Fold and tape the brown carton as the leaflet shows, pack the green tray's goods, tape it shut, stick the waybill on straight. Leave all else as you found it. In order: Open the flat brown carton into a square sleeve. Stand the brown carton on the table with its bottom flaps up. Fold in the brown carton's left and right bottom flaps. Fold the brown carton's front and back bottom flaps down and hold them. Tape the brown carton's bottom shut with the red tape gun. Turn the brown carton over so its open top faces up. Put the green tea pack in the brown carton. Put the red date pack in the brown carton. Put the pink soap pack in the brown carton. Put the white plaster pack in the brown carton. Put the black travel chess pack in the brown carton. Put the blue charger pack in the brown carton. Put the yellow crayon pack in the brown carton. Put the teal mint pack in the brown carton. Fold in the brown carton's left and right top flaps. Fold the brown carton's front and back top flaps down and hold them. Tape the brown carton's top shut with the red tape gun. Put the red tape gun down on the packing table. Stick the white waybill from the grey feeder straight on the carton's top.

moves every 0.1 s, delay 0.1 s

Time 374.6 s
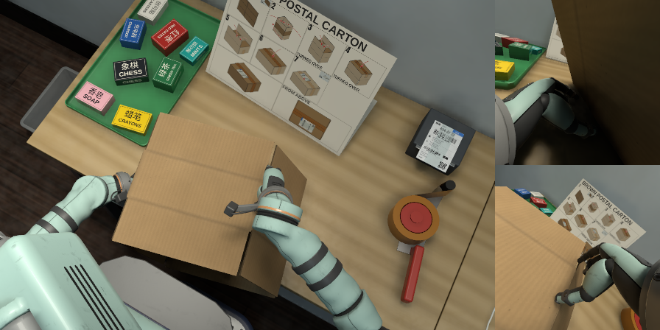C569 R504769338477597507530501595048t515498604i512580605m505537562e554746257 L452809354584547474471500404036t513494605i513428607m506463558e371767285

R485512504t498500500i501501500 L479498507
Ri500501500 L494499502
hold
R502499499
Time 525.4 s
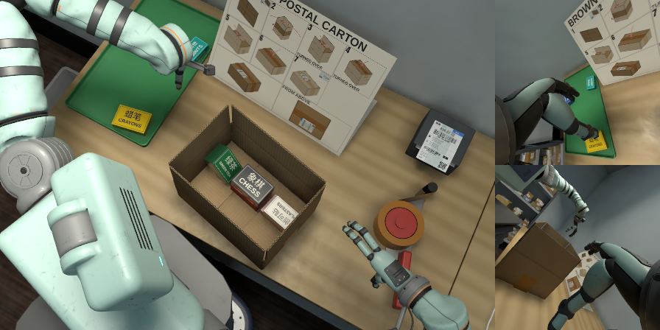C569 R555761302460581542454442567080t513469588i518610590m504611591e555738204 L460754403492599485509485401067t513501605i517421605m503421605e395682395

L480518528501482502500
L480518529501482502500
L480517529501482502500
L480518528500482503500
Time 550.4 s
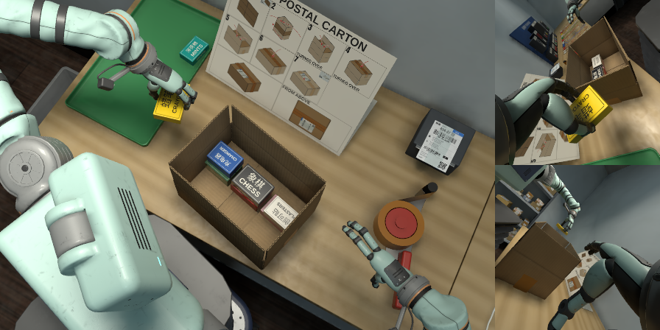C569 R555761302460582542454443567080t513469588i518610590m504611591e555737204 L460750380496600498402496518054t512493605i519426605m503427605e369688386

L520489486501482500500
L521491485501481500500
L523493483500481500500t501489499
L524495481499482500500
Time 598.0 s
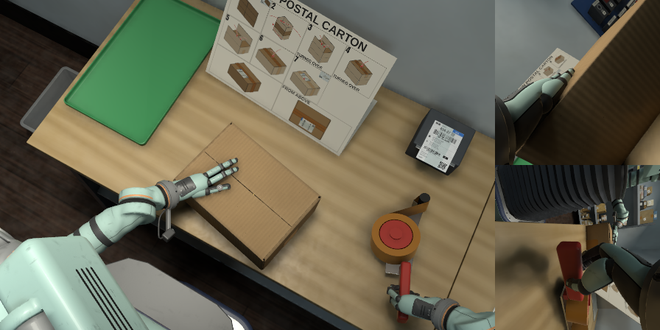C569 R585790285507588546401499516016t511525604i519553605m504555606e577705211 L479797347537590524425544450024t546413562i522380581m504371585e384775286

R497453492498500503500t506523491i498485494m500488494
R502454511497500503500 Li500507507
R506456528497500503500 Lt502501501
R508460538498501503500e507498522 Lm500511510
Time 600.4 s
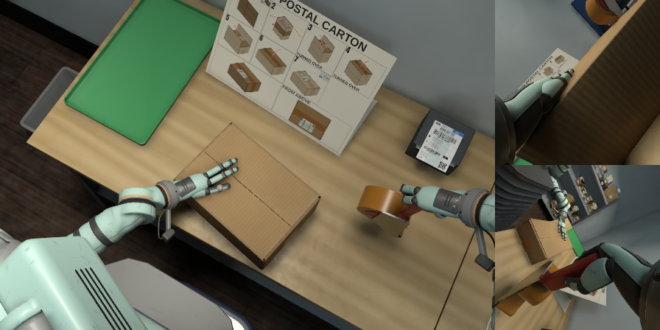C569 R572730321494596527411483542016t515524604i519553605m504553605e580690231 L479797347537590524426544450024t546412563i522380582m503371586e384775286

R455471496495511510500 Lm501510510
R456471497495511510500t499524491 Lt501501501
R456472498496511509500 Lt501501501
R457474503497509508500
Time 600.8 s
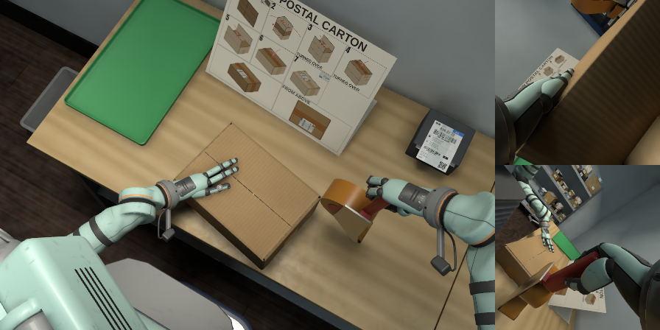C569 R553718318486597521422476558016t514524604i519553605m504553605e579685226 L479797347537590524425544450024t546412562i523380582m504371586e384775286

R458477510497507507500 Lt501501501
R460480519498505505500e500492522 Lt502501501i500507508
R461483527500502503500
R461486532502501502500 Lt501501501i500507507
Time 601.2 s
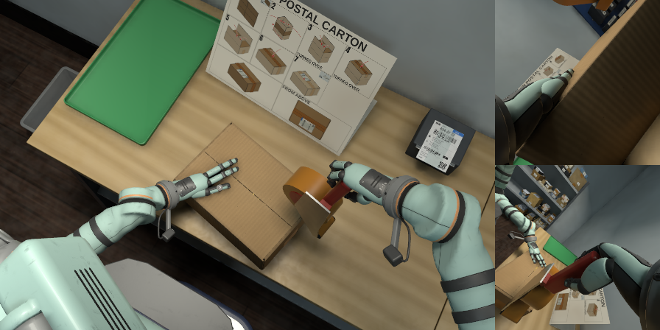C569 R535710323481596518430473566017t513524604i519553605m504554605e579682235 L479797347537590524426544450025t546412562i523379581m504371585e384776286

R462487534502500502500 Lt501502501i500508508
R462489534 Li500507507
R461492534
R459495533500500499500 Lt504502500
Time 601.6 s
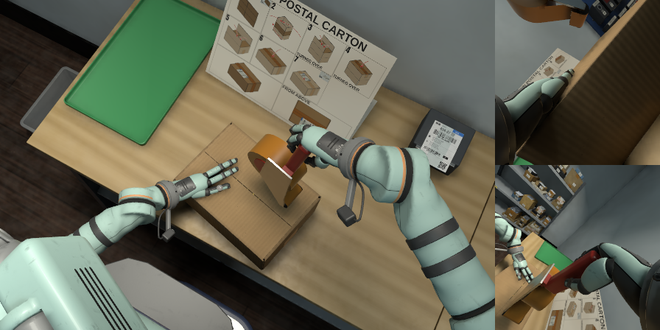C569 R518705337479596519430472566017t513524604i519553605m504554605e575681254 L479796347537590524426545450025t546413563i523380582m504372586e384775286

R458498532499500498500 Lt502501500i500506506m500509509
R457501531498501497500 Lt505502500i500506505
R457502530498501497500 Lt500500501i499506505m500509508
R457503530498500497500 Lt499500501i499506505
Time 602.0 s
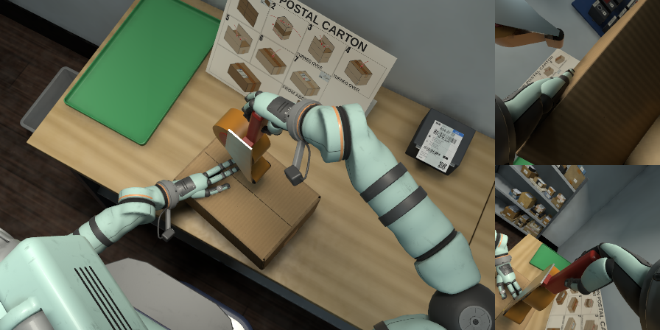C569 R499706351483597515429477567017t513524604i519553605m504554605e565676274 L479796347537590524426545450025t547414562i523380582m504371586e384775286

R457503530498500497500 Li499506504
R458503530498500496500 Lt498500500i499505503
R459504529498500496500 Lt501501500i500504503
R462508528498500497500 Lt500500501i500505503
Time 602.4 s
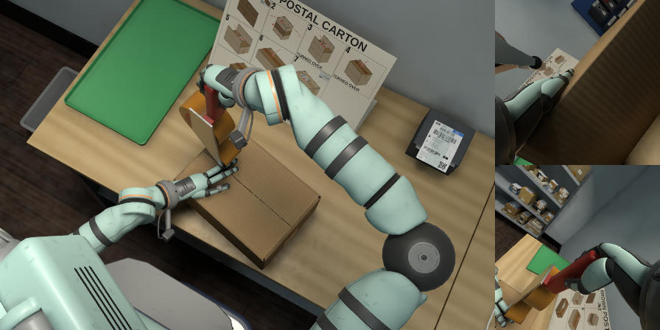C569 R480708363488599511428484568017t513524604i519553605m504554605e548674291 L479797347537590524425544450025t546413562i522380581m504371585e384775286

R466512525499500498500 Li500503502
R471517523499501498500 Lt496499501
R476521521499501498500 Li499505505m500510510
R479523520500500498500 Lt497500501i499505506
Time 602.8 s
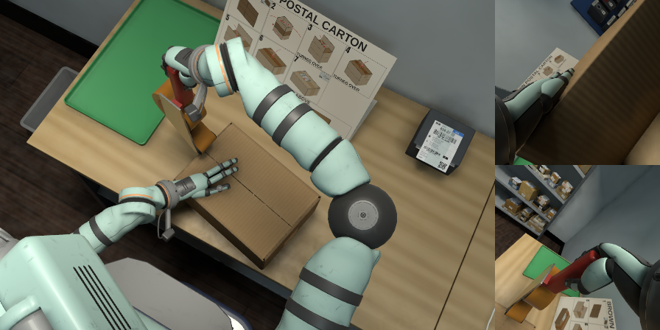C569 R466715373492599507428489568017t513524604i519553605m504554605e532677301 L479797347536590524425544450025t546412562i523380579m504371585e385776286

R480525520500500498500 Lm500511511
R485519515500500498500
R493508507500500499500 Lt499501502i500505506
Li500503504
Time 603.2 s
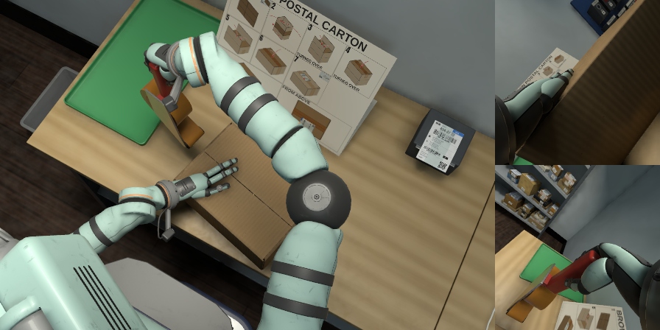C569 R458725380495600505427492568017t513524604i519553605m504554605e523682306 L478797347537590524425544450025t545413562i522380580m504371585e385776286

hold
Li499504505m500511511
hold
Li500505506
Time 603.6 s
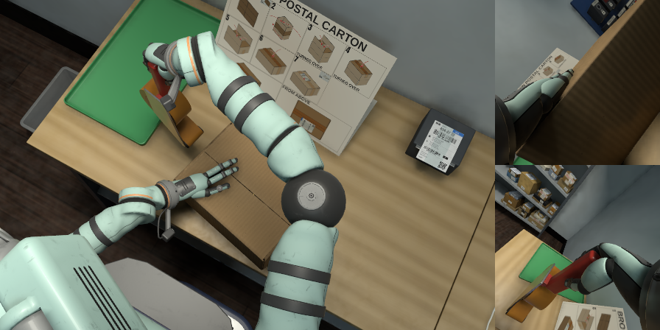C569 R458725380495600506428492569017t513524604i519553605m504554605e523682306 L478797347537590524425544450025t545413562i522379580m504371585e384775286

R501498500 Li499506507
Lm500512511
hold
Lm500512511
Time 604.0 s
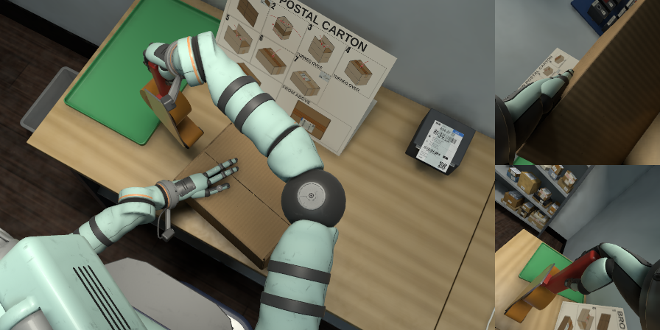C569 R458725381495600506428492569017t513524604i519553605m504554605e523682306 L478797347537590524425544450025t545413562i522379581m504371585e384775286

hold
R501499498
R503510495500500501500
R505521492499500502500 Li500506506
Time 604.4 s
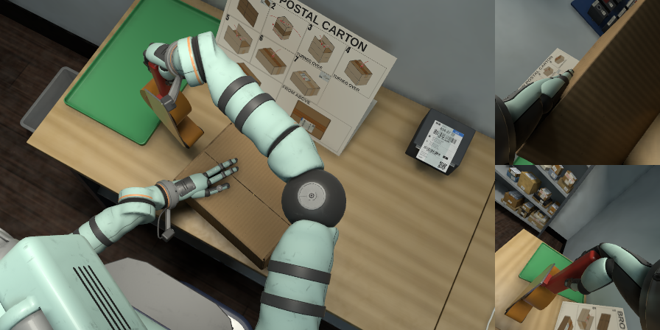C569 R458726380495600506428492569017t513524604i519553605m504554605e524683305 L478797347537590524425544450025t545413562i522379581m504371585e384775286

R507522492497501500500 Lm499511511
R507516492495501496500
R506508492491500492500
R506502493489500489500 Lt499500501
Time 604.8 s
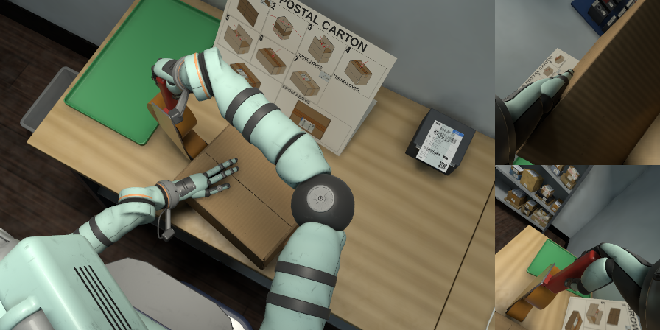C569 R461736377498600500428499569016t513524604i519552605m504554604e525685306 L479797347537590524425544450025t545413562i522380581m503371586e384775286

R507499494488500488500t502525490i498486495
R507498493488500488500
R507494492490500490500
R507488493493500493500t501521492i500481493m500488495 Lt498500501m500512511
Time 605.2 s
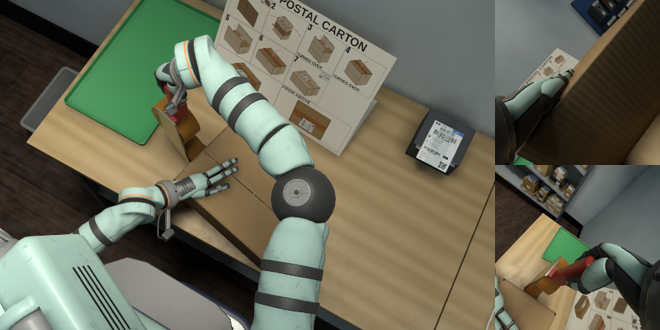C569 R465736374514598484430521568017t513526604i517556606m504556605e517681307 L478797347537590524425544450025t546413562i523379581m504371585e384776286

R507483493496500497500
R508479492499501500500 Li499506506
R510480490501501501500t500518493i499477492m501484494
R511481489503500503500
